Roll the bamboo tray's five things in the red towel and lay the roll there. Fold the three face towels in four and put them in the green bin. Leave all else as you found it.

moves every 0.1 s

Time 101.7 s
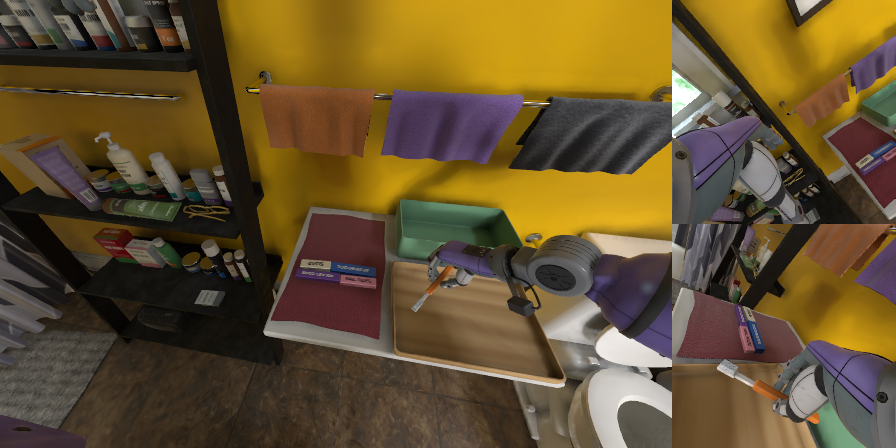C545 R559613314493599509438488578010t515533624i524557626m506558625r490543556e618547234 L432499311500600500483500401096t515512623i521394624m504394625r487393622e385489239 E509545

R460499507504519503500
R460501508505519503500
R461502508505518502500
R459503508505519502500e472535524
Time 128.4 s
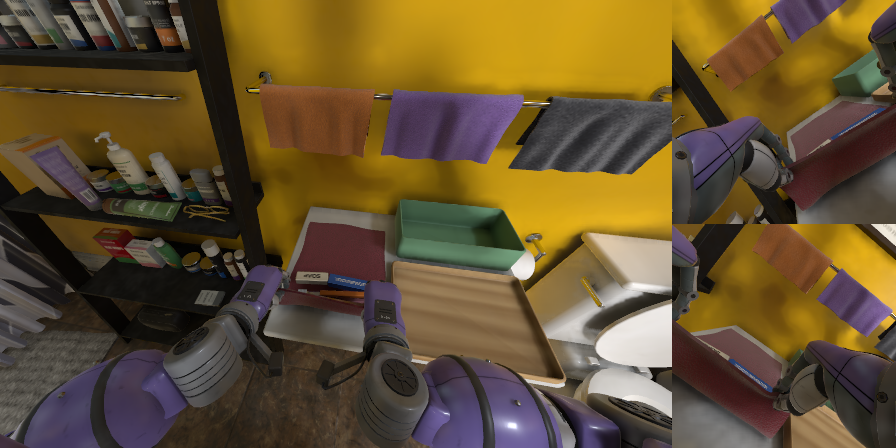C545 R519613301507591540515459590000t515536626i524550626m506552626r490543556e586590242 L469613309506591540485541410000t515459624i523443624m506446625r490457556e395586230 E509545

R503496519488500502500e501490516 L503497519488500502500
R504497519488500502500e501489516 L503497519488500502500
R504499519488500502500e500491515 L503498519488500502500t502487495
R503500518488500502500e498492513 L503500518487500502500
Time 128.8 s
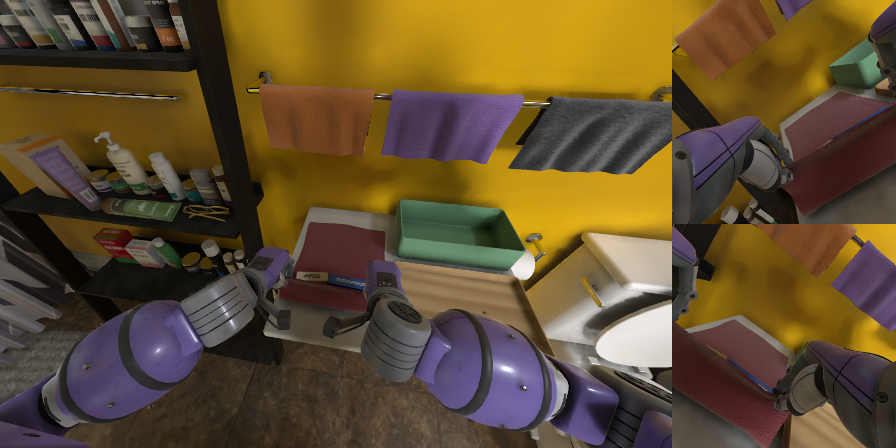C545 R519614312504597524515476596000t515536626i523550625m506551625r490543556e585586253 L470613320503597524485524404000t515459624i523443624m506447625r490457556e399588246 E509545

R503502516487500502500 L502502517487500502500
R503503516487500502500 L502503516487500502500
R502505514487500502500 L502505514488500502500
R502505514488500502500 L502505514488500502500e511498524
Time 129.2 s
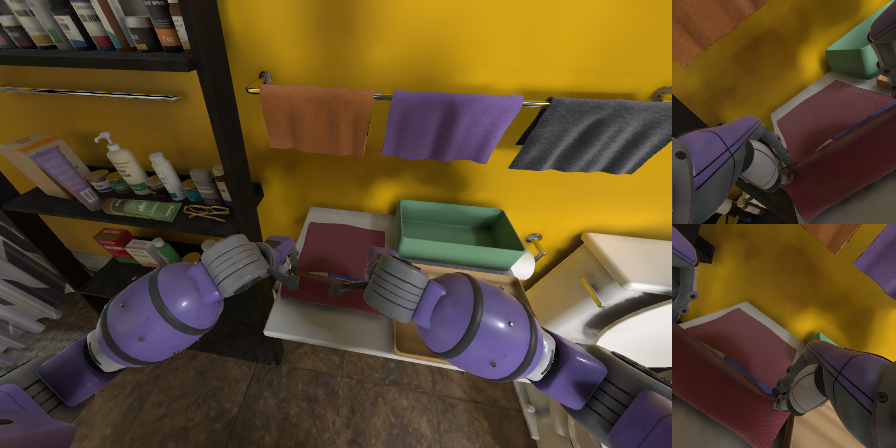C545 R520615318501600505516495599000t514535626i523550625m506551625r490543556e583584258 L471615325501600505484505401000t515459624i523443624m506447625r490457556e404588258 E509545

R502505511490500502500 L501505512490500501500
R502504509492500502500 L501504509492500501500
R502502506495500501500 L501503506494500501500
R501502504497500500500 L501501504496500501500
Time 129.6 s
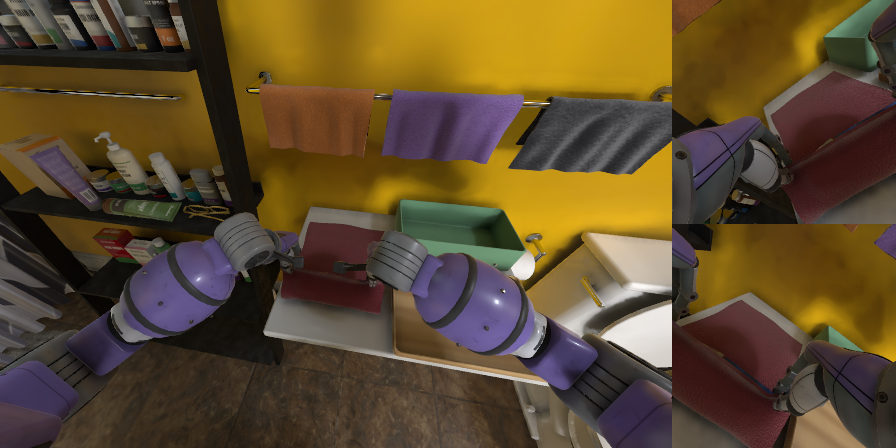C545 R521617321499600494516506599000t514535626i523549625m506551625r490543556e582582261 L471617329499600494484494401000t515459624i523444624m506447625r490457556e408587264 E509545

R501501502498500500500
hold
hold
R500500500
hold
